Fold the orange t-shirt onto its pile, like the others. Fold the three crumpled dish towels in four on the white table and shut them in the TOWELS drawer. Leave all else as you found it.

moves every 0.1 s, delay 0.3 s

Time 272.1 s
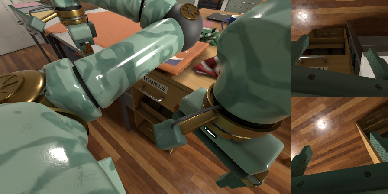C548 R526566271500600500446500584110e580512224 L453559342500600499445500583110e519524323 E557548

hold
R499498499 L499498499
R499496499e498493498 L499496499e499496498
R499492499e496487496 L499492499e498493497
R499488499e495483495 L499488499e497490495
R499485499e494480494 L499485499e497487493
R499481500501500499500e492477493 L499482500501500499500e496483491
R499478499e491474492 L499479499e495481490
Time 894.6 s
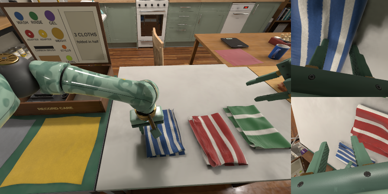C546 R583564317472582550541557429043e638537233 L505614309510599500401510489041e429539305 E500546

L503502500
L502501500501500500496
hold
L502502500500500499494
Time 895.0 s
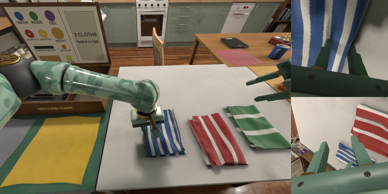C546 R583564317472582550541557429043e638537233 L506614309510599500401510489031e430539305 E500546

L502502500500500499500
L501501500500500500495
L502501500
L501502500500500500495
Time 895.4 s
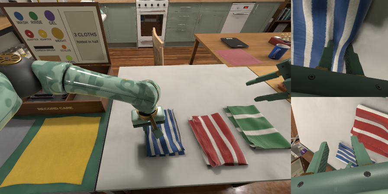C546 R583564317472582550541557429043e638537233 L506614309511599500401510489022e430539305 E500546

L501502500
L502502500500500500493
L503502500500500500493
L503502500500500500494
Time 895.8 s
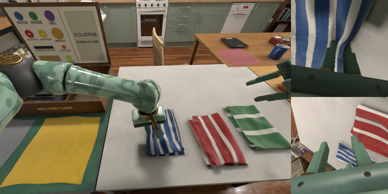C546 R583564317472582550541557429043e638537233 L507614310511599500401511490014e431539305 E500546

L502502499500500500494
L501502499500500500495
L500502499500500500495
L500502500500500500495
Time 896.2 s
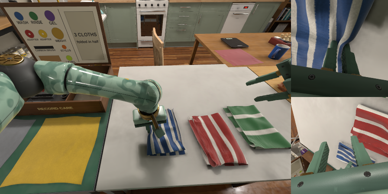C546 R583564317472582550541557429043e638537233 L508614310511599500401511490010e431539305 E500546

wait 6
L501495500500500501500
L502490499500500502500
L504484499500500503500
L505479499499500503500
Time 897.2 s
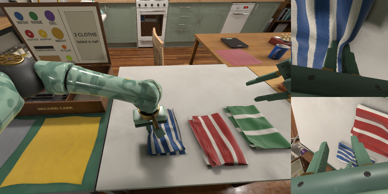C546 R583564317472582550541557429043e638537233 L508613310511599500401511490010e431539305 E500546

L506476500499500503500
L507476499500500503500
L507477499500499503500
L509478499
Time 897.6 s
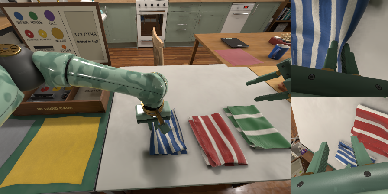C546 R583564317472582550541557429043e638537232 L510606309507600500401507490010e434534305 E500546

L510478500500500502500
L511478500500500502500
L511478500500500502500
L510479499500500502500
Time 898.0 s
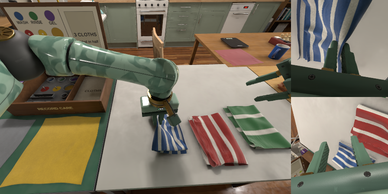C546 R583564317472582550541557429043e638537232 L513597309503600500401503489010e439526304 E500546

L508478499
L506478499500500501500
L505477499
L504477499
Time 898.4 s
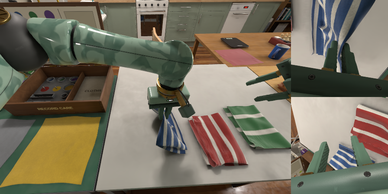C546 R583564317472582550541557429043e638537232 L517588309500600500401500489010e445520302 E500546

L503476500
L503476500
L503476499
L502477499
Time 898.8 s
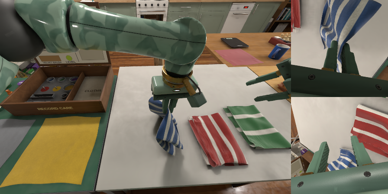C546 R583564317472582550541557429043e638537232 L519579309499600500401499490010e448514300 E500546

L501481499
L500487499
L500493500
L500497500
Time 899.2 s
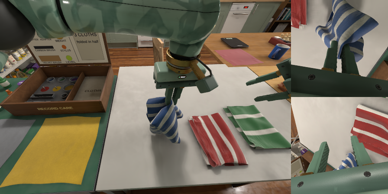C546 R583564317472582550541557429043e638537232 L520569310499600500401499489010e449508298 E500546

hold
hold
hold
hold
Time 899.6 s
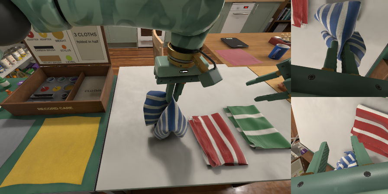C546 R583564317472582550541557429043e638537232 L520566310499600500401499489010e449506297 E500546

hold
hold
hold
hold
